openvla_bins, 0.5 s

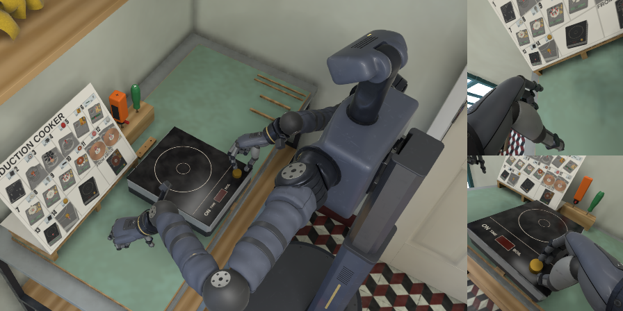R 22 34 1646, -27 81 52, -95 -31 -1, 22, tips 10 26 125, 23 61 124, 5 65 125, -10 40 64, -21 39 57. L -288 237 1424, -8 61 79, 99 16 -2, 71, tips 15 12 123, 16 -104 124, 6 -44 74, -10 -40 66, -21 -39 59. Base. Camera 2253, 8 -61 -79

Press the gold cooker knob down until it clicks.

131 116 119 128 128 128 63 131 130 128 128 130 129 129 128 128 128 128 129 128 128 129 128 128 129 128 128 128 189 128 128 128 128 128 128 128 128 128 128 128 128 128 128 128 128 128 128
